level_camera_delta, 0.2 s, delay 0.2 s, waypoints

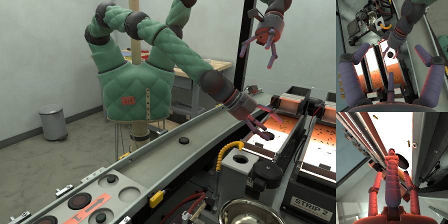R 332 338 627, 79 58 -23, -55 82 15, 67. L 298 131 728, -41 70 -58, -80 3 59, 102. Camera 369, 0 41 91, 100 -1 0

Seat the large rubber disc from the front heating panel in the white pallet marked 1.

R500500500500500500480 L500501500500500500500
